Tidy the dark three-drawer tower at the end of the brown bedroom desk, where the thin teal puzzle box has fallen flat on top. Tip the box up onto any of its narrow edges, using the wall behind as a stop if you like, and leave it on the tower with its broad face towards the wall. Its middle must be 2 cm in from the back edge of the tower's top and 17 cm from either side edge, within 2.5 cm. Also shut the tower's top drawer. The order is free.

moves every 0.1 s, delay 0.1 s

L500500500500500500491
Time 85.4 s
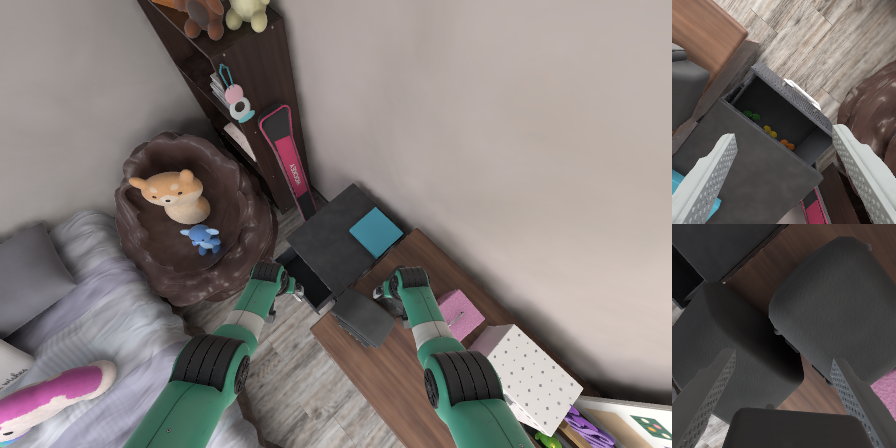C568 R539717275500600500600500495080e542612232 L461717279500600500400500505080e454610238

R500502501502500500500 L497501503502500499500
R500503503505500500500 L492501507504501499480
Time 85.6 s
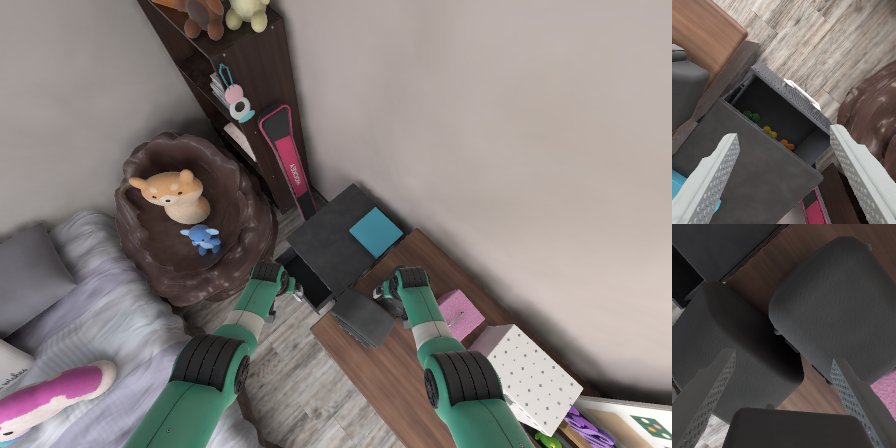C568 R539717275500600500600500495080e542613232 L461717279500600500400500505071e454610238

R500506504510500501500 L481503512508503498500
R500506504515500501500 L469504515512504497497
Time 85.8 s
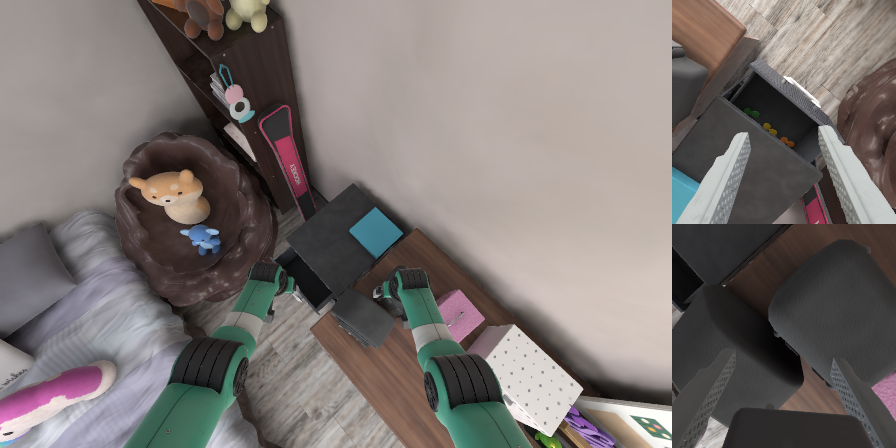C568 R539718276500600504600500495080e542615228 L459717280501600503400501506056e452613236

R500501502520500502500 L456507511513505497500
R500492498523500502500 L445510501513506498500
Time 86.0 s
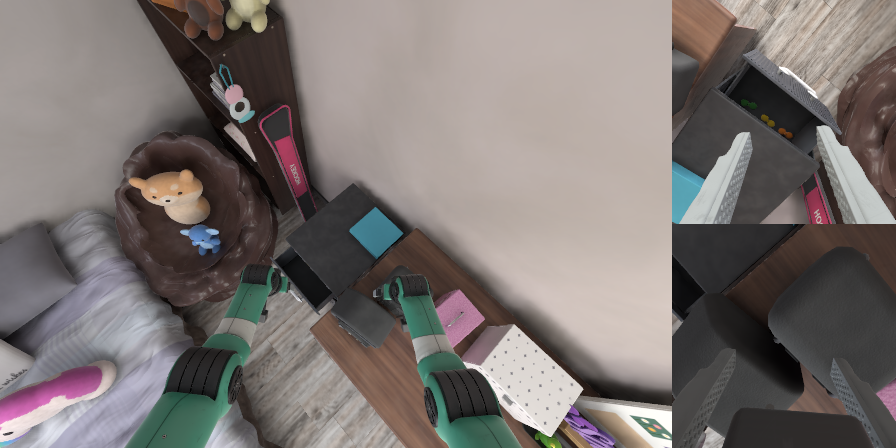C568 R539718276499599513600501495080e543620221 L453718283503599509400503508054e448616232

R500477496525500502500 L438512490511507500500
R500462495526500502500 L435512481511508502496
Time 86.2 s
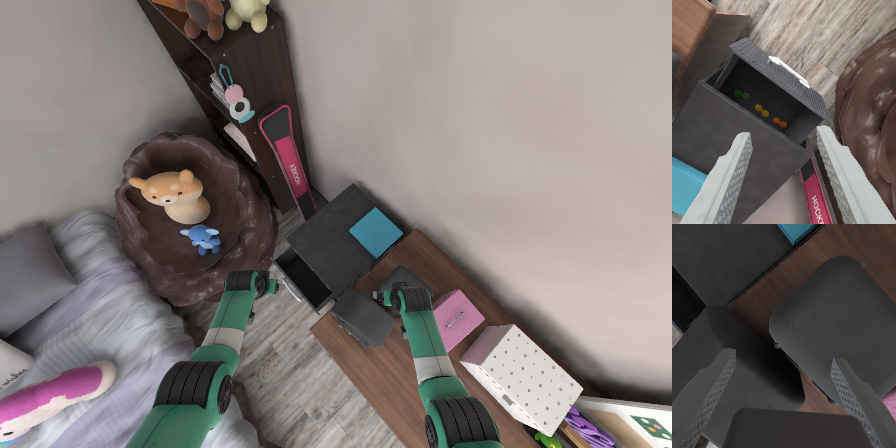C568 R539717276498597525600503496080e543625209 L445720282505599515401503512054e444619227

R502449502526501502500 L435511475511508503500
R506441511526502502500 L436509470511507505500
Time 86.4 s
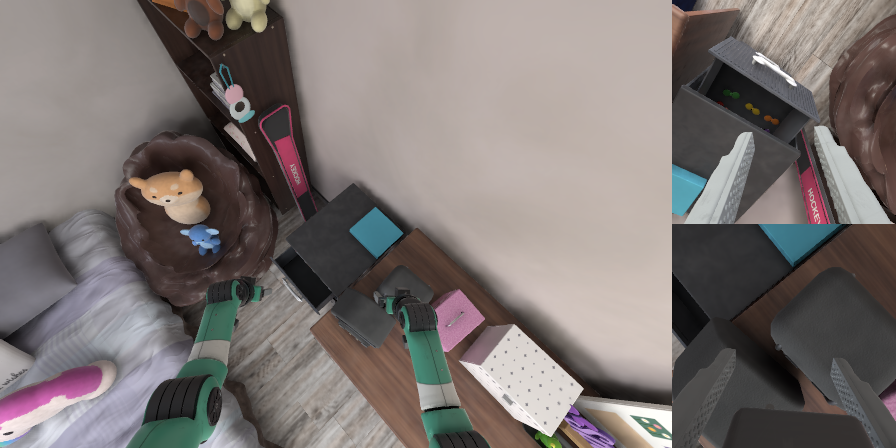C568 R539710275497593537600504496080e544629197 L435721280505598521401502516050e440622220

R510435520526503501500 L438507465511507506500
R513432525526504501500 L440504462510507508495
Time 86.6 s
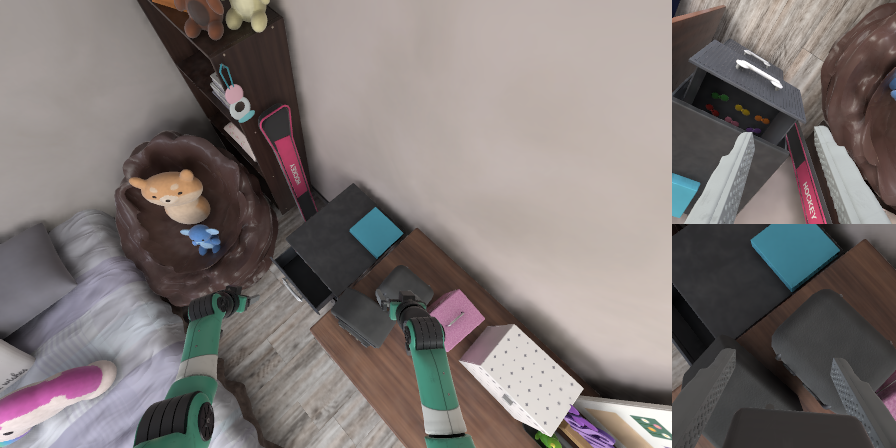C569 R540701278497587549600506495080e545629189 L425722275504596526402498520050e437625213

R515429526526505501500 L443502456510507510500
R517427524526505501500 L446499453510506513500
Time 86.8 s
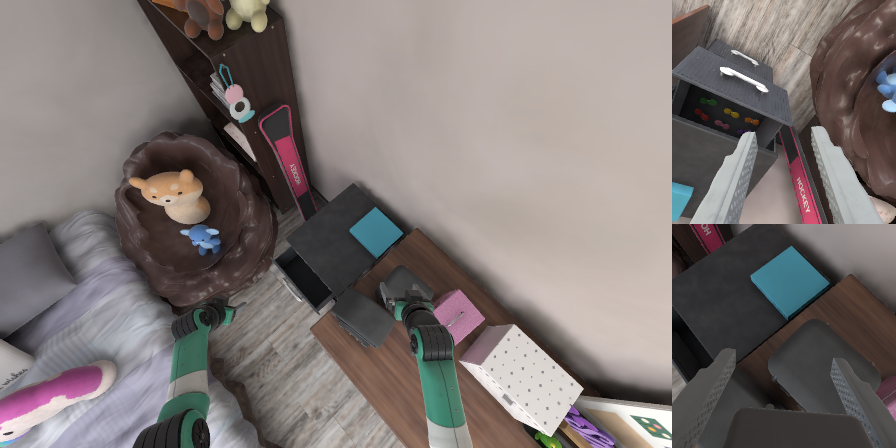C568 R542690281498580560600507494080e545630184 L416723269501595531403493523045e436627206

R518425520526505500500 L450496448509506515500
R518423516525505499500 L454493444508506517496
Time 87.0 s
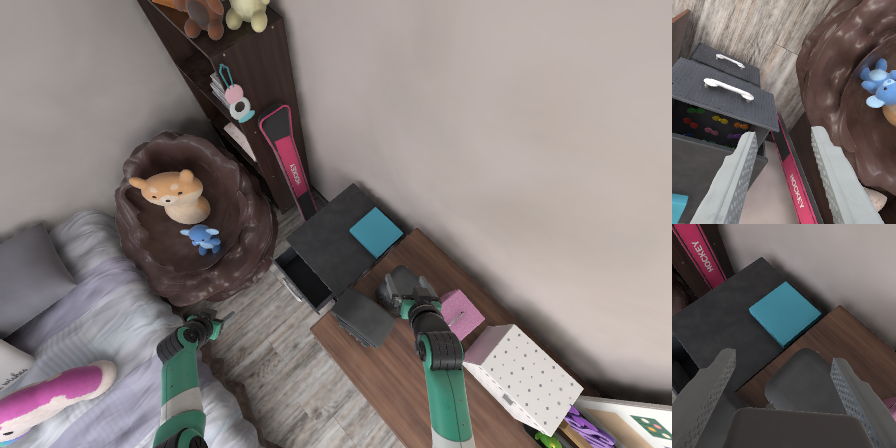C568 R546677285500569572599508492080e545630181 L407722260494593537405484526041e438629199

R518422511525505499500 L458489441506505519500
R518421507524505499500 L462486438504505521497
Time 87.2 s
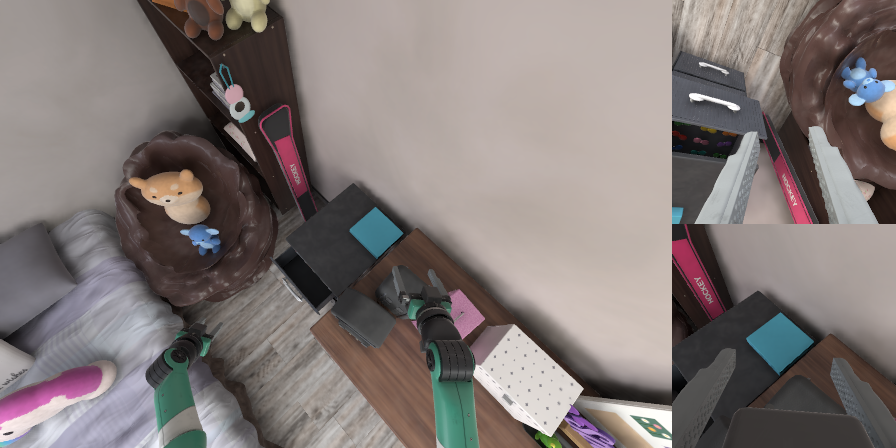C568 R548668286502562578599509491080e545629177 L401721253489591540407477528041e442629192

R518421503524505499500 L468483436502504522500
R517421499523505499500 L473479435500503524500
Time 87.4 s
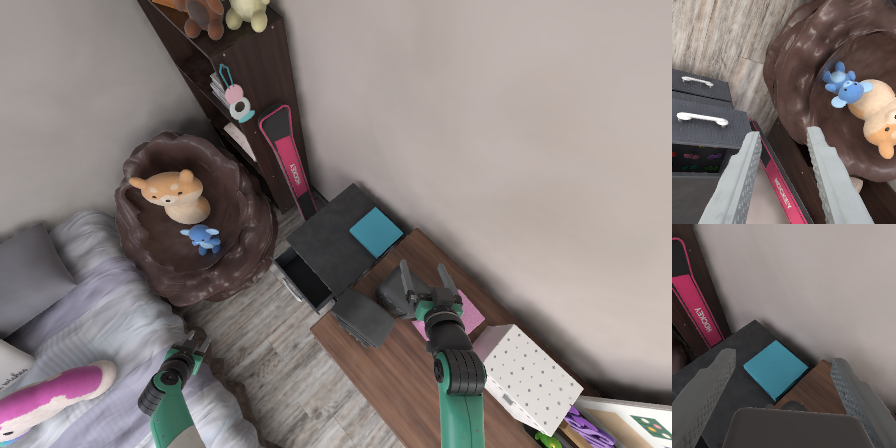C569 R550656287504552585599509490080e544629174 L396719244481588543411466530038e447630187

R516421495522505499500 L479476435497503524500
R515422491522505499500 L484473436495502525496
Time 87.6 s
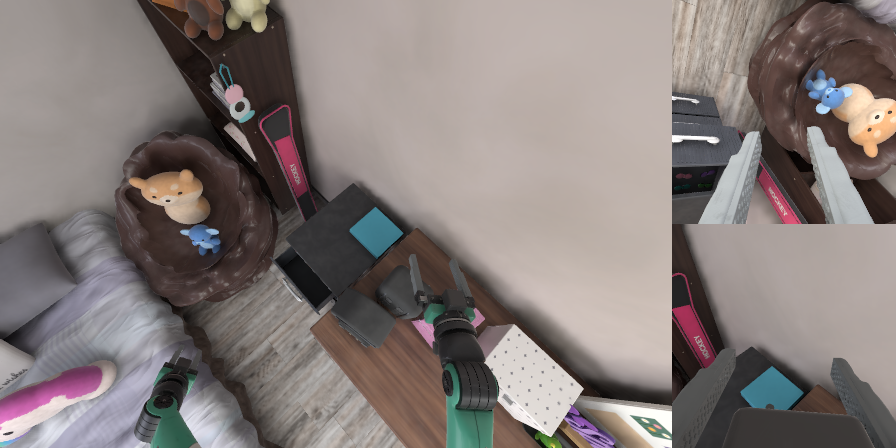C569 R553645286506542590599510488080e544629171 L392716235471585543416455531038e455629183

R514424489521505498500 L489471440492501524500
R513427486520504498500 L493470444491500522500
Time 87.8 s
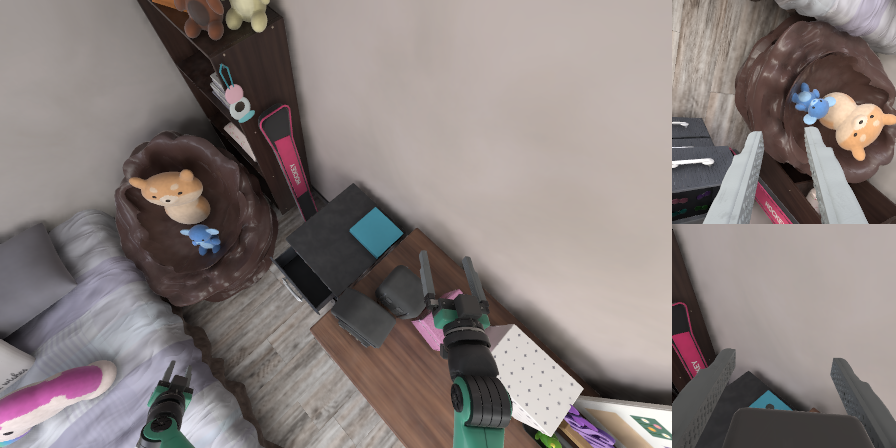C569 R555630284510530595599511487080e543628168 L390710223458581540424444534034e462627182

R511436486518504498500 L496473453490500519500
R509448487514503498500 L498478462491499515500
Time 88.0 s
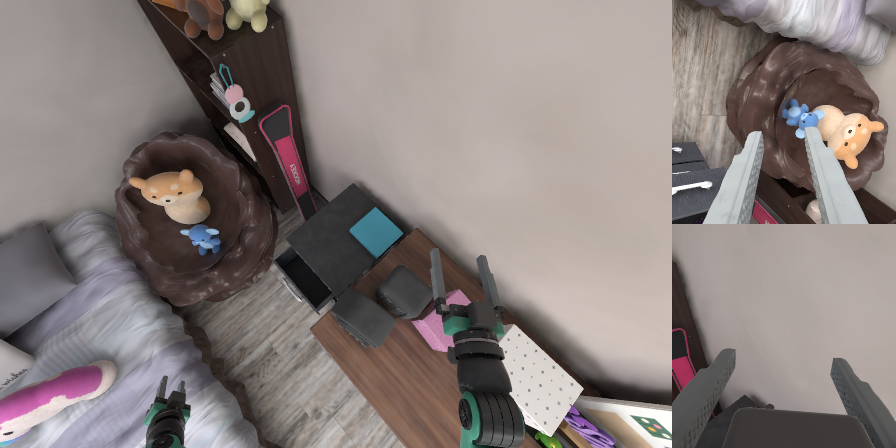C568 R557622283511523597598511486080e543627165 L389707218452579538429440536034e469626183

R506465491510502499500 L500485475493499510500
R503480495 L500491486
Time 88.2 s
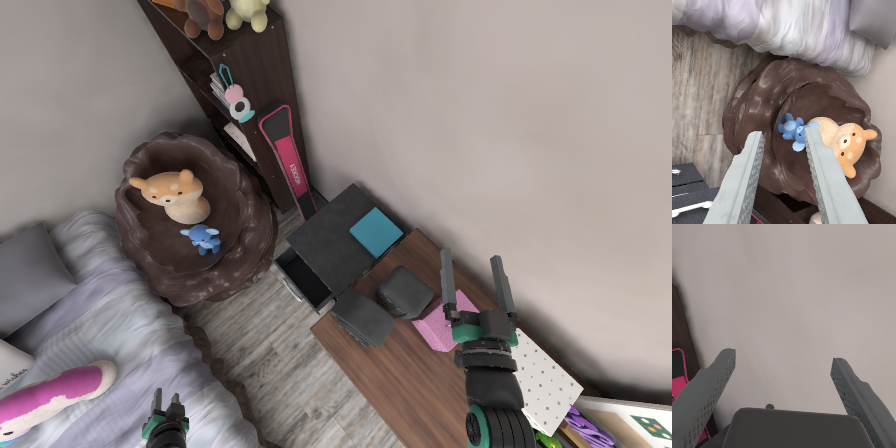C568 R558615280513515598598511485080e542627164 L389704212446577533433437539034e474624185

hold
R500497499
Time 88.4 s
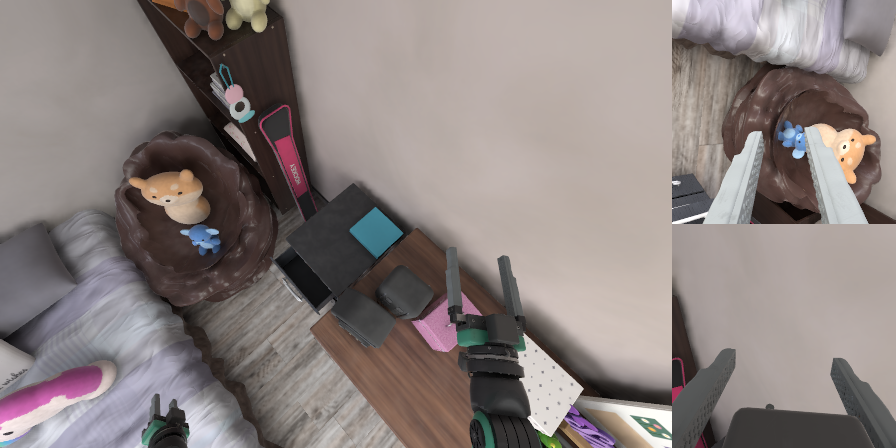C568 R558614280513514598598511485080e542627163 L389703211445577533434436539034e475624185

L500500499
hold
hold
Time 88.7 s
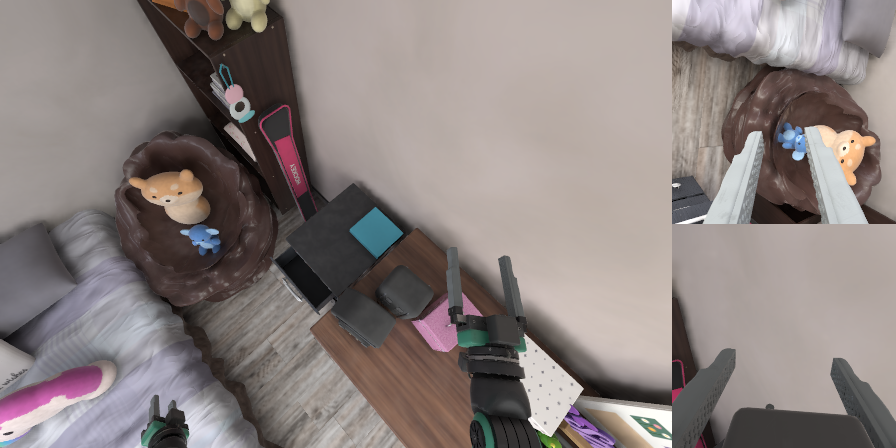C568 R558613280513514598598511485080e542627163 L389703211445577532434436539034e475624185

hold
B501500496
B504500487
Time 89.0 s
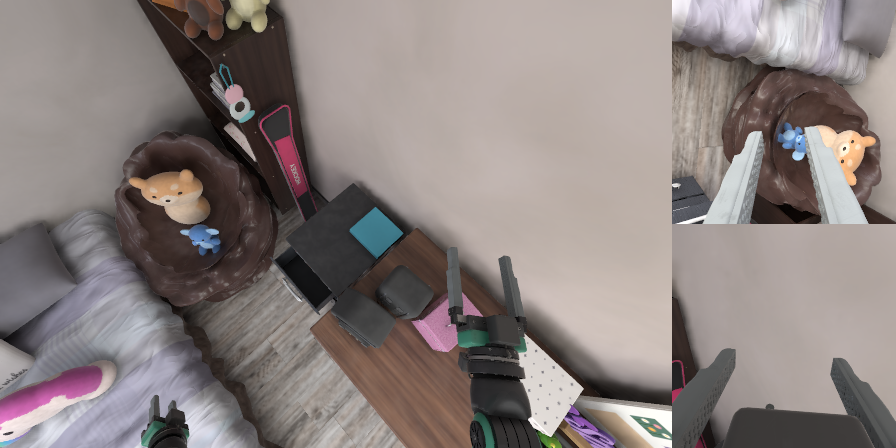C569 R558613280513514598598511485080e542627163 L389703211445577532434436539034e475624185

B507500474
B511500460
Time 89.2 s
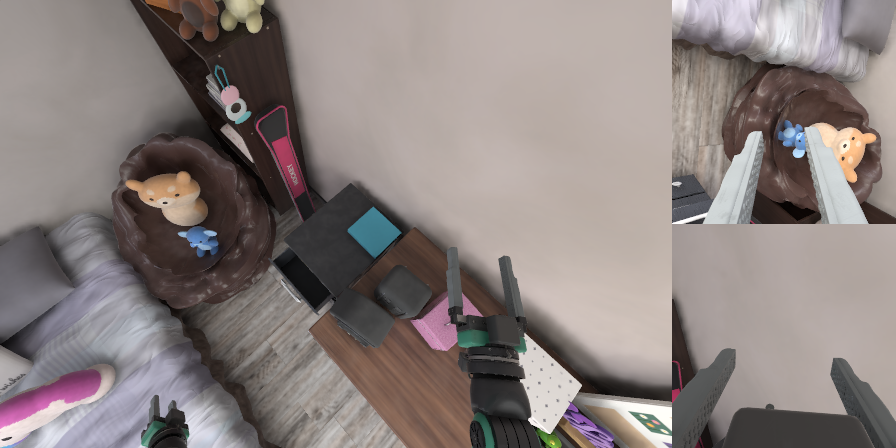C568 R558613280513514598598511485080e543627163 L389703211445577532434436539034e475624185

B514500447
B518500436
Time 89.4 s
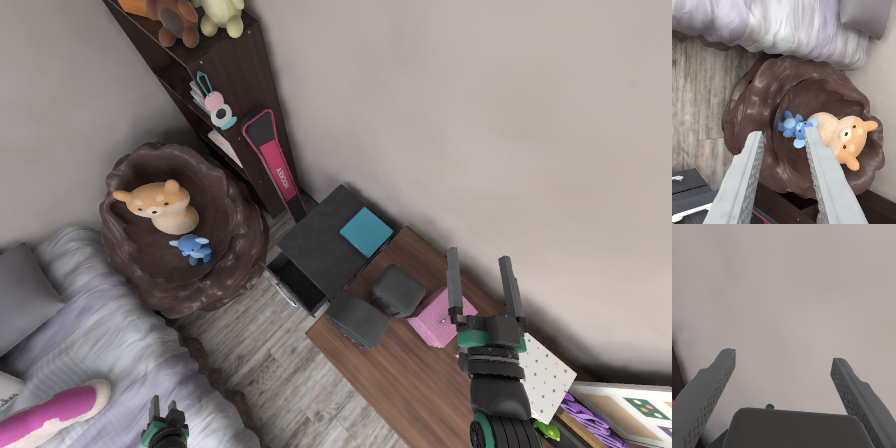C569 R558613280513514598598511485080e542627163 L389703211445577532434436539034e475624185

B520500428
B522499422
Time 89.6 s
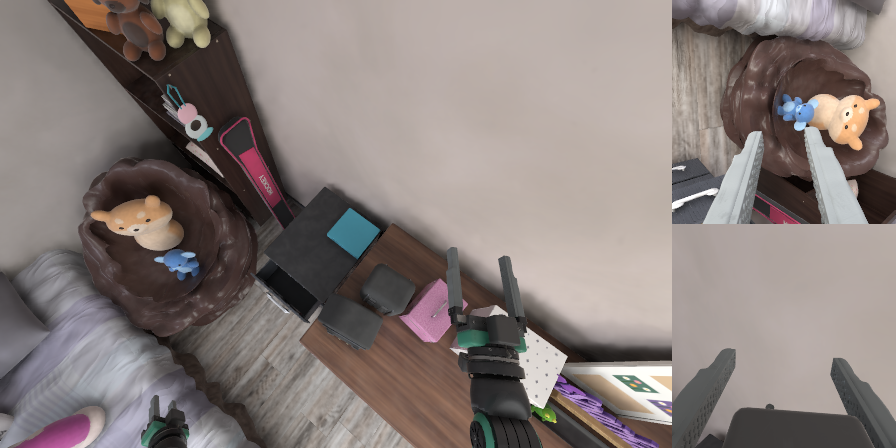C568 R558613280513514598598511485080e542627163 L389703211445577532434436539034e475624185

B522499419
B523499418
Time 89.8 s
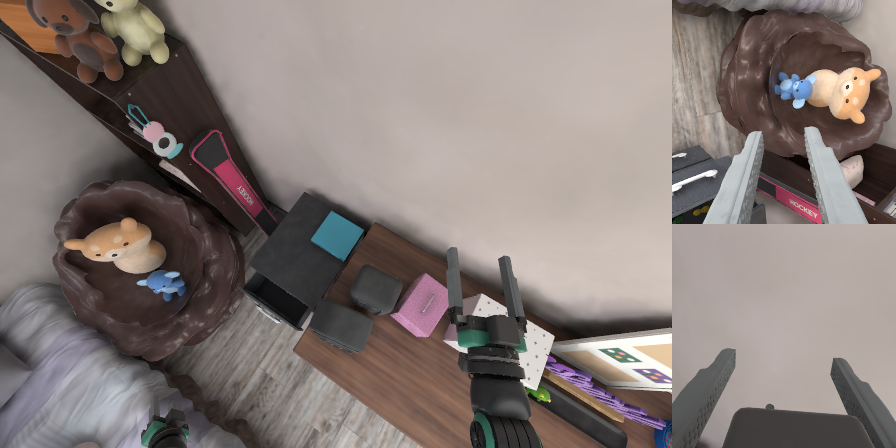C568 R558613280513514598598511485080e543627163 L389703211445577532434436539034e475624183

B522499419
B521499423
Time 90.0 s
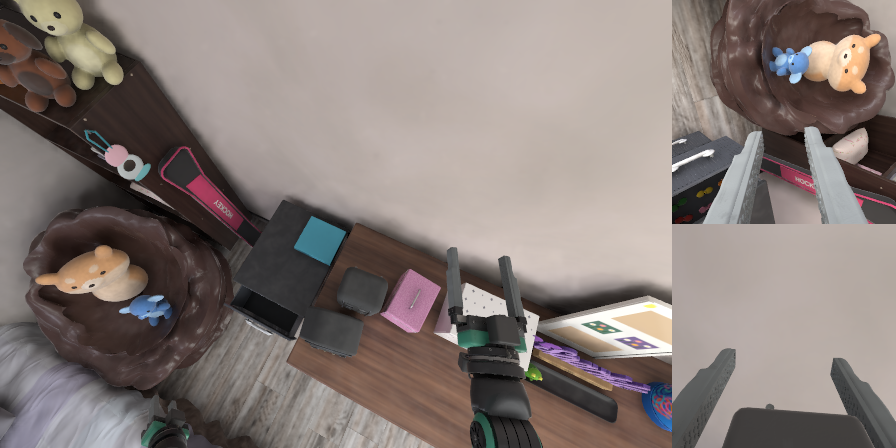C568 R558613280513514598598511485080e542627163 L389703211445577532434436539034e475624185

B519499430
B517500439
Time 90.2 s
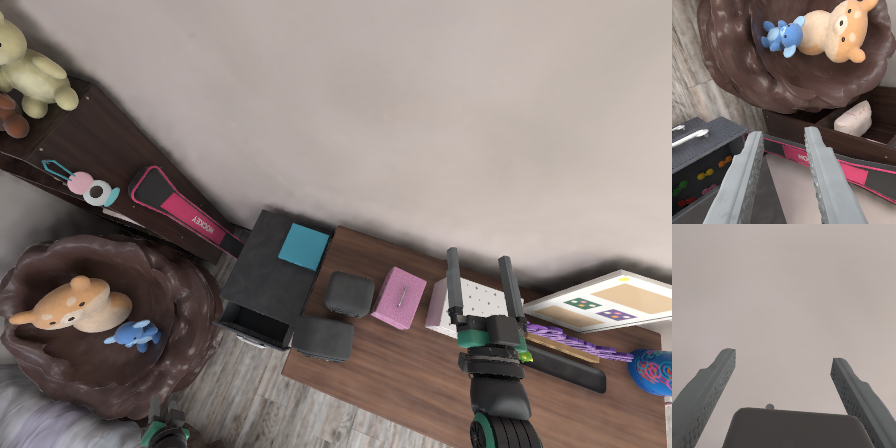C568 R558613280513514598598511485080e542627163 L389703211445577532434436539034e475624185

B514500449
B510500462
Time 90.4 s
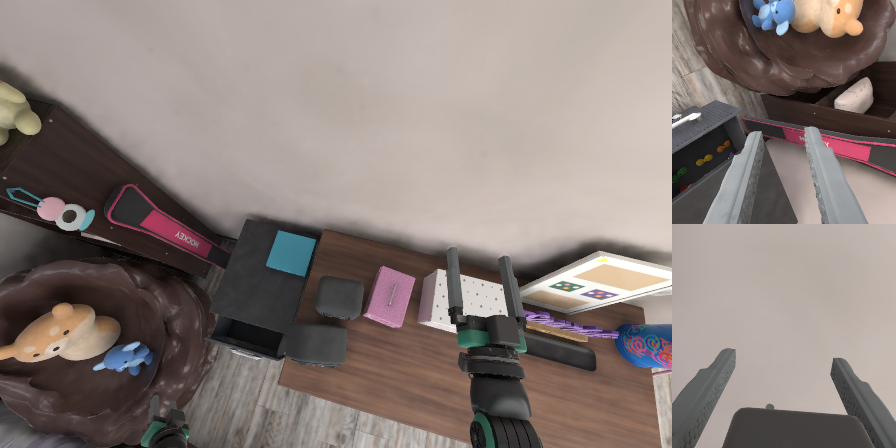C568 R558613280513514598598511485080e542627163 L389703211445577532434436539034e475624185

B506500476
B503500489
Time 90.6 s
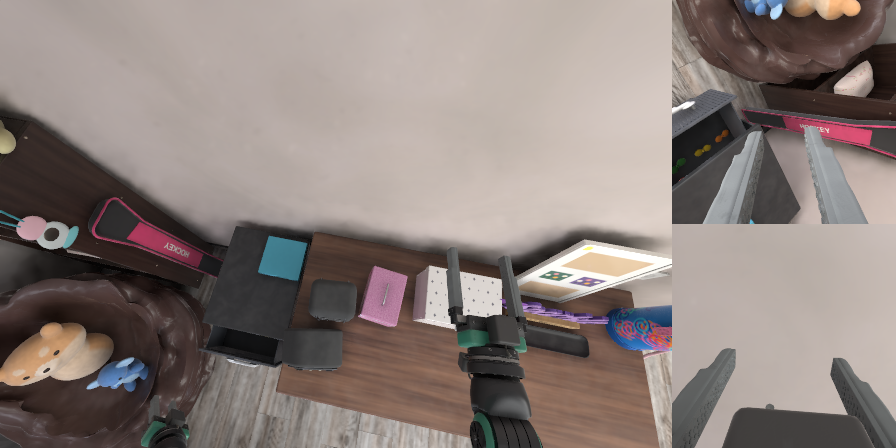C568 R558613280513514598598511485080e542627163 L389703211445577532434436539034e475624185

hold
hold
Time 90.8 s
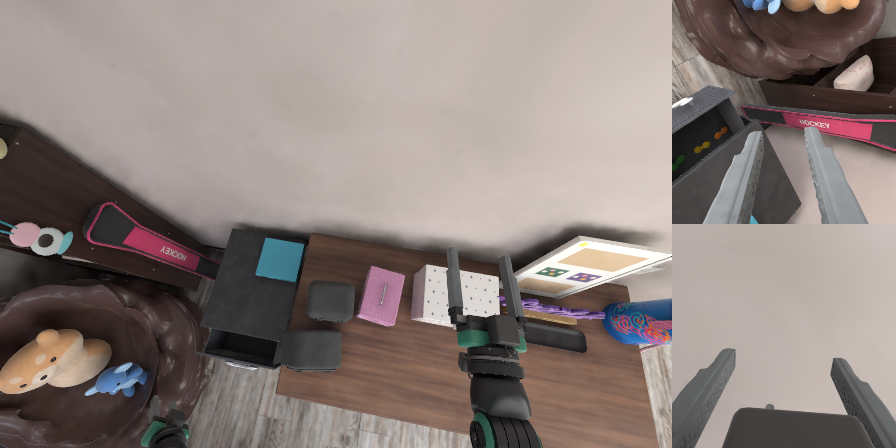C568 R558613280513514598598511485080e542627163 L389703211445577532434436539034e475624185

hold
hold
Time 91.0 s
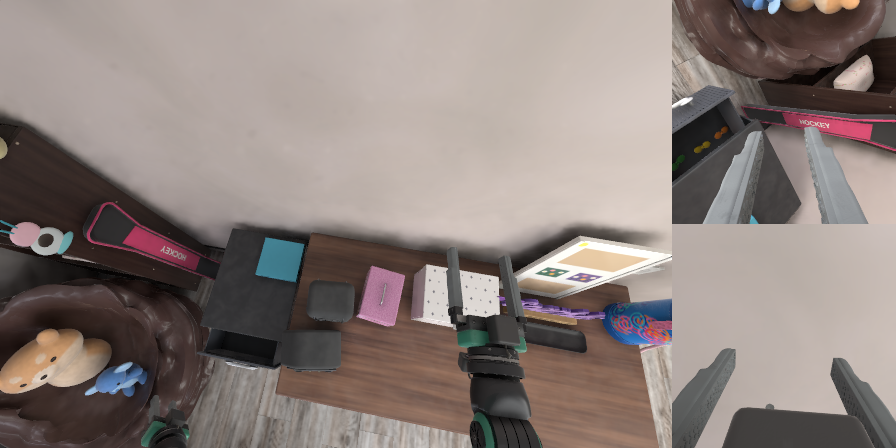C568 R558613280513514598598511485080e542627163 L389703211445577532434436539034e475624185

hold
R500501500 L500501500
R500503500e500503500 L500503500e500503500
R500507500e500507500 L500507500e500507500
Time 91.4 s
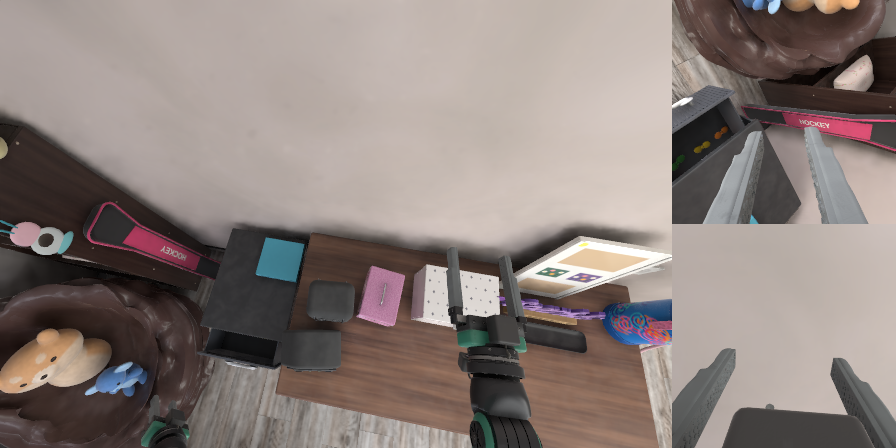C568 R558614280513514598598511485080e542627163 L389703211445577532434436539034e475623185

R500512500e500513500 L500512500e500512500
R500517500e500518500 L500517500e500518500
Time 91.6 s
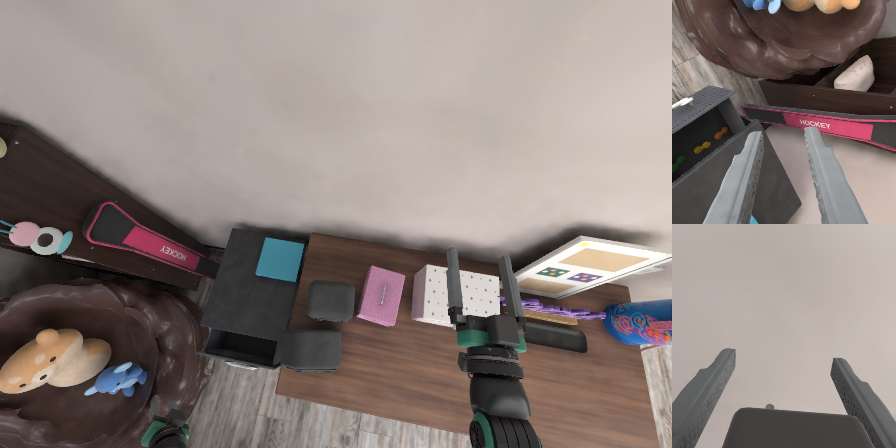C568 R558614280513514598598511485080e542627163 L389703211445577532434436539034e475624185

R500522500e500523500 L500522500e500522500
R500527500e500526500 L500527500e500526500
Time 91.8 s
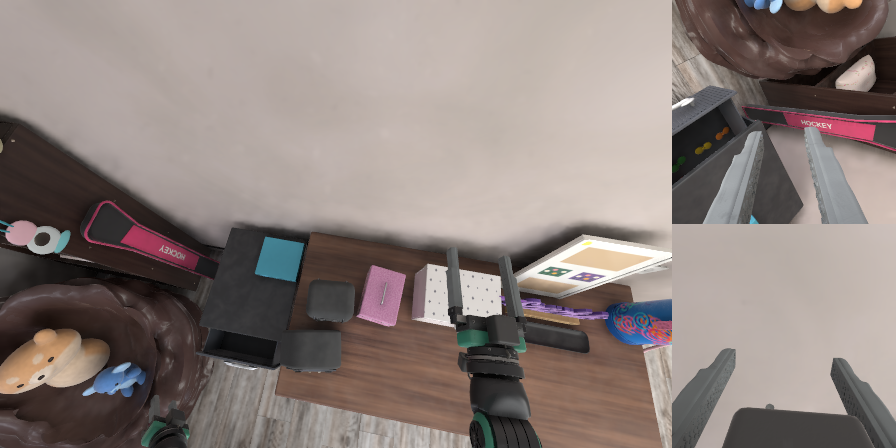C568 R558614280513514598598511485080e542627163 L389703211445577532434436539034e475624185

R500531500e500528499 L500531500e499529500
R500535500e500529498 L500535500e497531500
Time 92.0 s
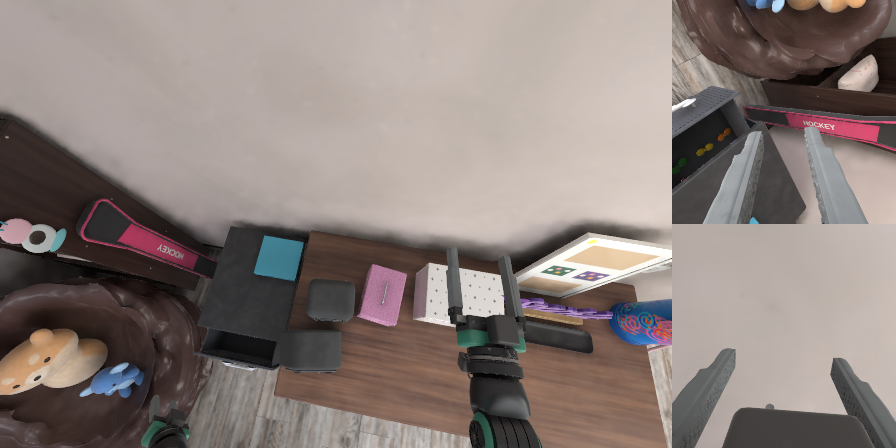C568 R558614280513514598598511485080e542627163 L389703211445577532434436539034e475624185

R500535500e500529498 L500535500e498531500
R500533500e500530499 L500533500e499530500
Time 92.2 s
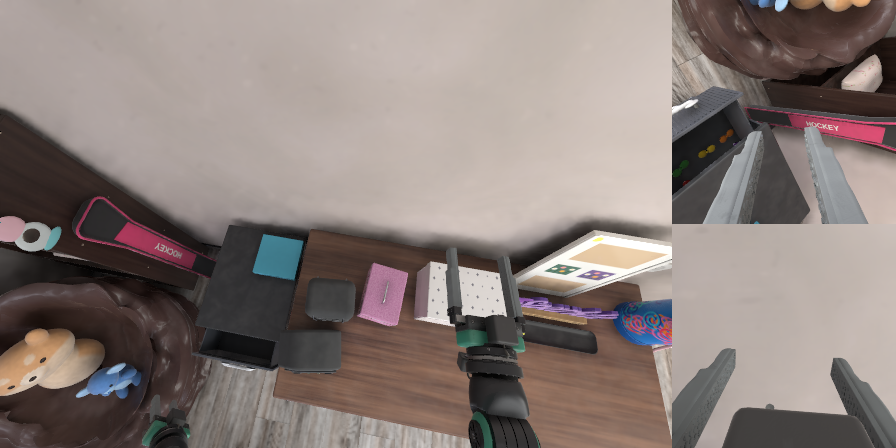C568 R558615280513514598598511485080e542627162 L389704211445577532434436539034e474624185

R500530500e500530500 L500530500e500530500
R500529500e500530500 L500529500e501530500
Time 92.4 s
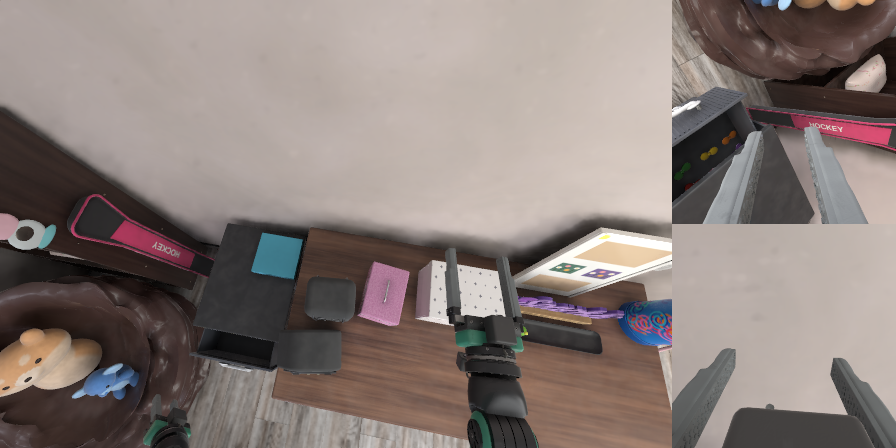C568 R558615280513514598598511485080e542625162 L389705211445577532434436539034e474623185

R500529500e500530500 L500529500e501530500
R500530500e500530500 L500530500e500530500
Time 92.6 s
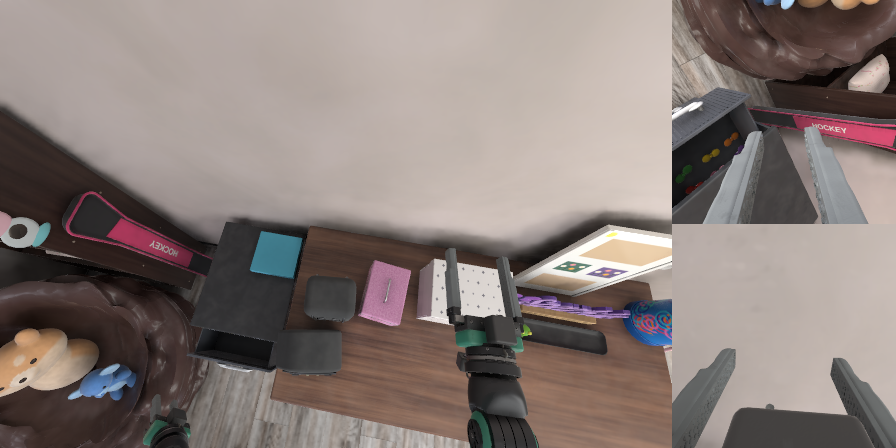C568 R558615280513514598598511485080e542627162 L389704211445577532434436539034e474624185

R500531500e500530500 L500531500e500530500
R500530500e500530500 L500530500e500530500
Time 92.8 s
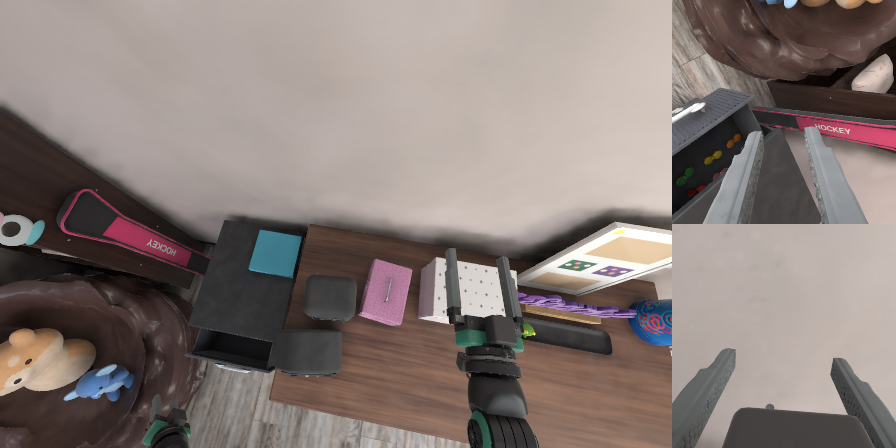C568 R558615280513514598598511485080e542625162 L389705211445577532434436539034e474623185

R500529500e500530500 L500529500e500530500
R500530500e500530500 L500530500e500530500
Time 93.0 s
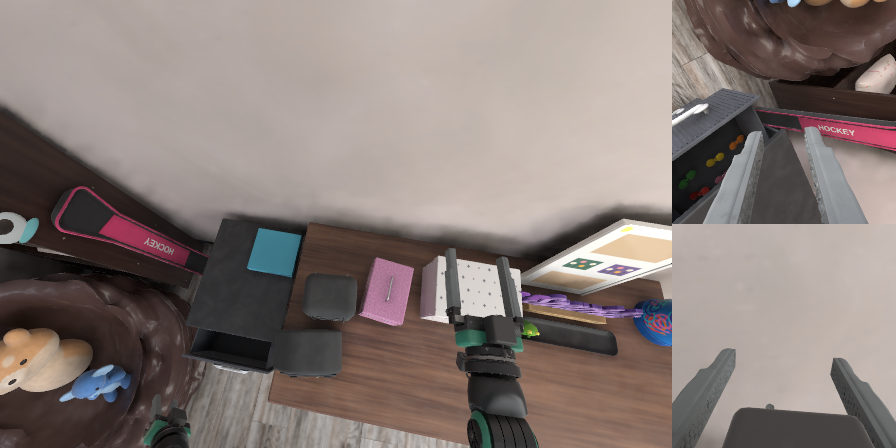C568 R558615280513514598598511485080e542627162 L389705211445577532434436539034e474624185

R500530500e500530500 L500530500e500530500
R500530500e500530500 L500530500e500530500
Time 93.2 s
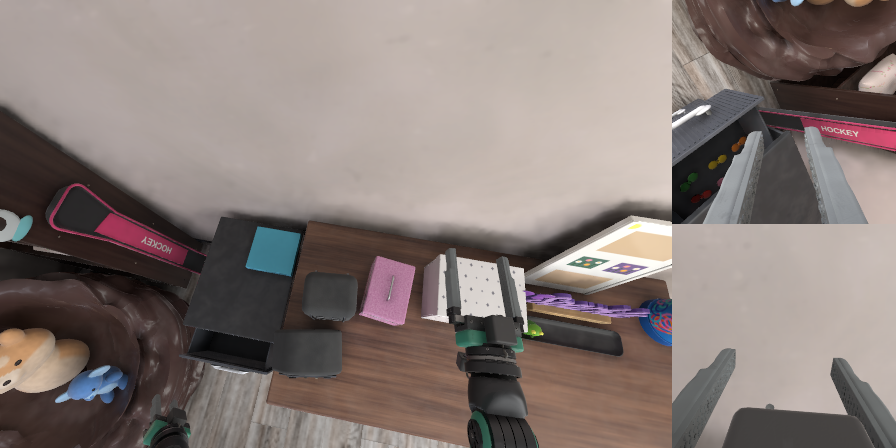C568 R558615280513514598598511485080e542627162 L389705211445577532434436539034e474624185

R500531500e500530500 L500530500e500530500
R500530500e500530500 L500530500e500530500
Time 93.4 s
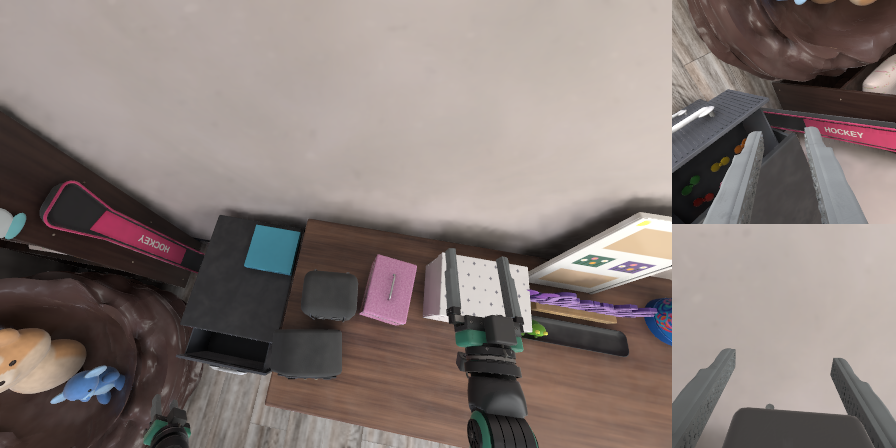C568 R558615280513514598598511485080e542627162 L389705211445577532434436539034e474624185

R500530500e500530500 L500530500e500530500
R500529500e500530500 L500529500e501530500
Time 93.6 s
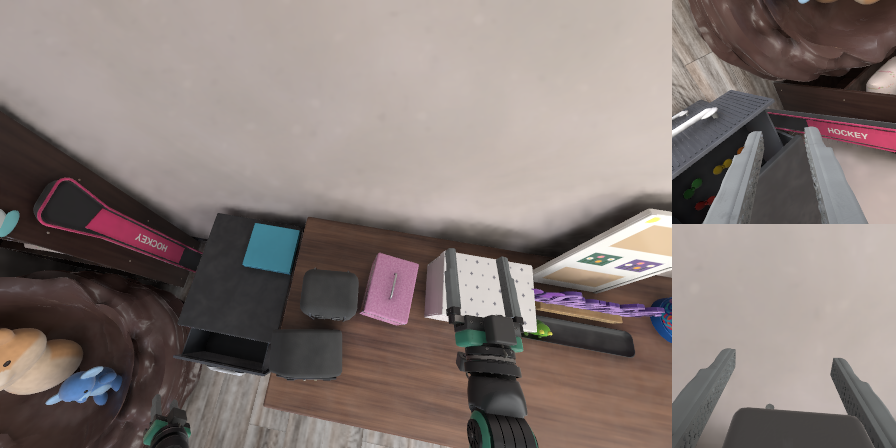C568 R558615280513514598598511485080e542625162 L389705211445577532434436539034e474623185

R500530500e500530500 L500530500e500530500
R500529500e500530500 L500530500e500530500
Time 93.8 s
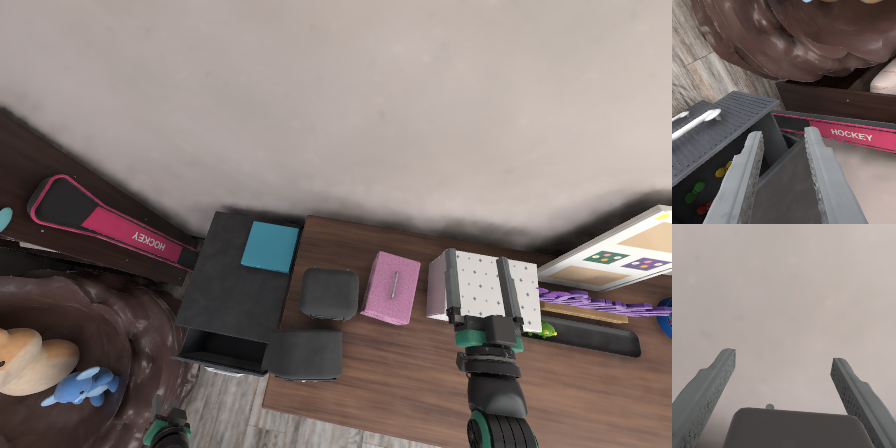C568 R558615280513514598598511485080e542627162 L389705211445577532434436539034e474624185

R500529500e500530500 L500529499e501530500
R500530500e500530500 L500530500e500530500
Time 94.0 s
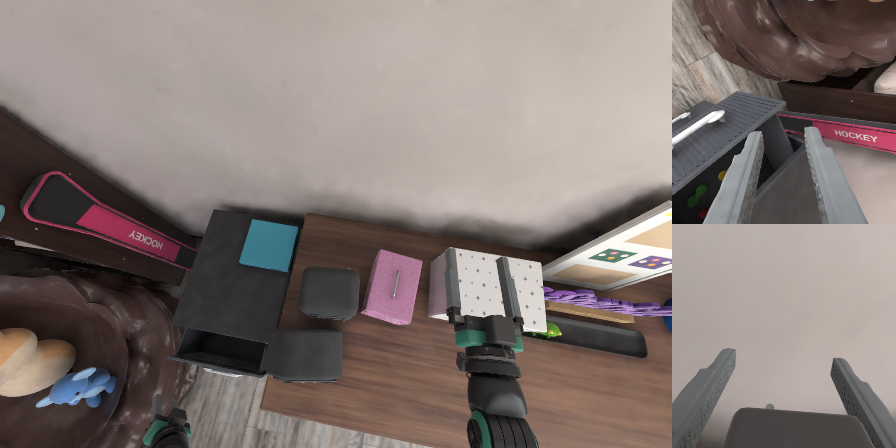C568 R558615280513514598598511485080e542627162 L389705211445577532434436539034e474624185

R500530500e500530500 L500530500e500530500
R500529500e500530500 L500530500e500530500
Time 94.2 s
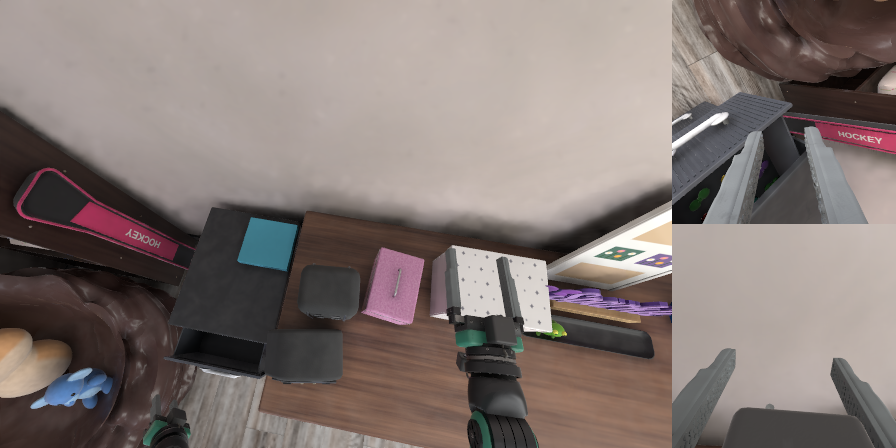C568 R558615280513514598598511485080e542627162 L389705211445577532434436539034e474624185

R500529500e500530500 L500529500e500530500
R500529500e500530500 L500529500e501530500
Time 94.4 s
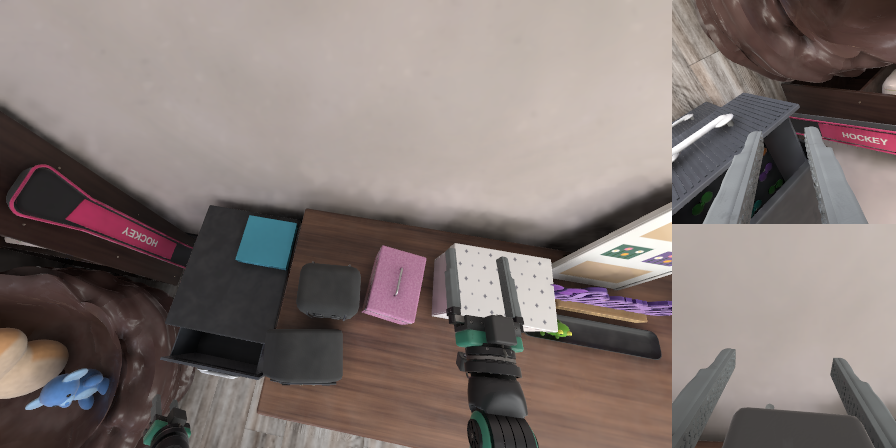C568 R558615280513514598598511485080e542625162 L389705211445577532434436539034e474623185

R500531500e500530500 L500530500e500530500
R500530500e500530500 L500530500e500530500
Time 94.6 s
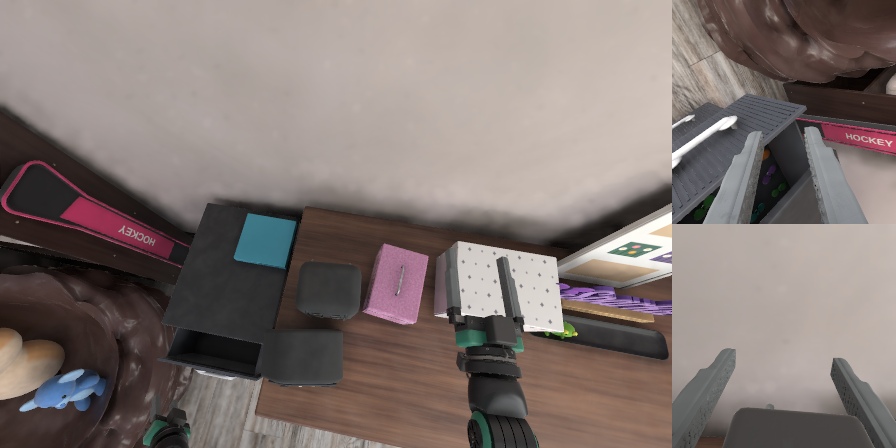C568 R558615280513514598598511485080e542625162 L389705211445577532434436539034e474623185

R500530500e500530500 L500530500e500530500
R500530500e500530500 L500530500e500530500
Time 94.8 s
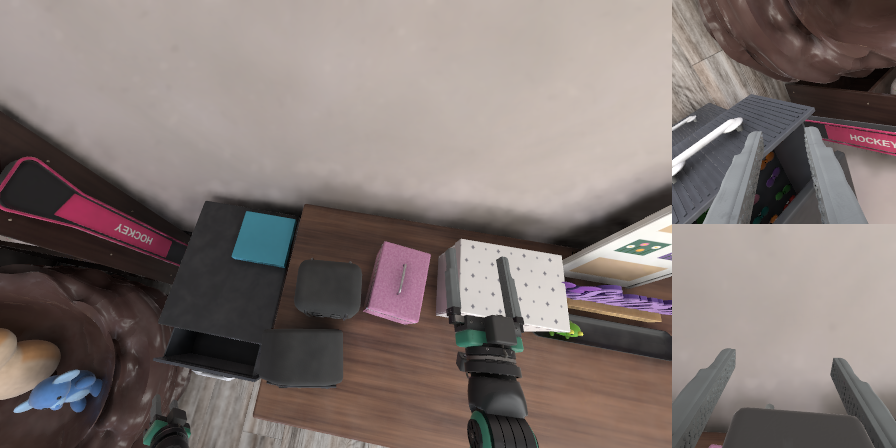C568 R558615280513514598598511485080e542625162 L389705211445577532434436539034e474623185

R500530500e500530500 L500530500e500530500
R500530500e500530500 L500530500e500530500
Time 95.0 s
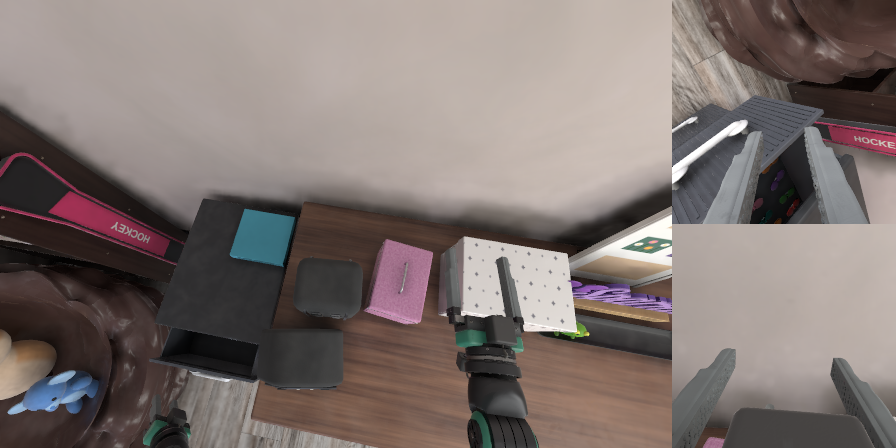C568 R558615280513514598598511485080e542627162 L389705211445577532434436539034e474624185

R500530500e500530500 L500530500e500530500
R500528500e500530501 L500528500e501530500
